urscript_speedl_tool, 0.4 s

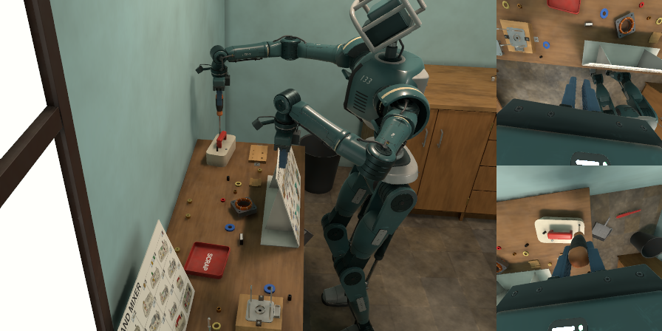R -103 1040 2005, 0 100 2, 0 -2 100, 28. L 124 903 1340, 0 100 0, 22 0 98, 13. Base. Camera 1275, 1 56 83, 100 -2 0

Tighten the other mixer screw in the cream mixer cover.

speedl(in_tool([0.000, 0.000, -0.003, 0.00, 0.00, 1.18]), a=5) # right
rq_move(255) # right
speedl(in_tool([0.000, 0.000, 0.000, 0.00, 0.00, 0.00]), a=5) # left
rq_move(225) # left
set_base([0.000, 0.000, 0.000])
